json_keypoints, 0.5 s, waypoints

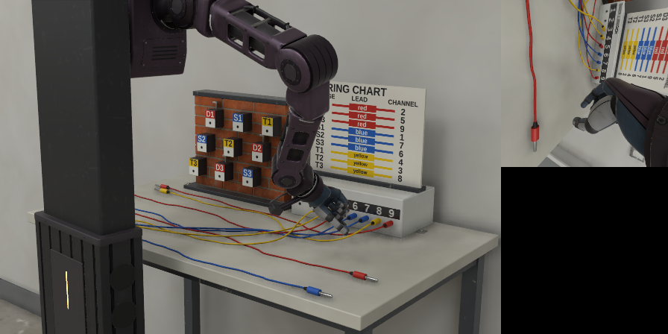R 287 -390 90, 32 -62 -72, 83 55 -11, 11, tips 13 22 104, 13 56 105, 5 36 62, -8 34 55, -18 33 50. Base. Camera -913 -1335 561, 68 70 -22, 72 -70 0
{"arm": {"points": [248.8, -316.0, 175.7, 274.2, -399.0, 91.4, 300.1, -381.8, 88.1], "thumb": [12.7, 22.5, 104.2], "index": [13.0, 56.2, 104.9], "middle": [5.3, 36.4, 62.4], "ring": [-8.4, 34.2, 55.3], "little": [-18.1, 33.2, 49.8]}, "base": [0.0, 0.0, 0.000]}

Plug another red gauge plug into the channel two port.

{"arm": {"points": [255.2, -364.9, 147.0, 246.7, -443.3, 55.2, 277.6, -440.6, 55.3], "thumb": [12.2, 21.8, 104.1], "index": [12.5, 56.6, 104.7], "middle": [5.3, 36.5, 62.6], "little": [-17.9, 33.3, 49.9]}, "base": [0.1, 0.0, 0.000]}
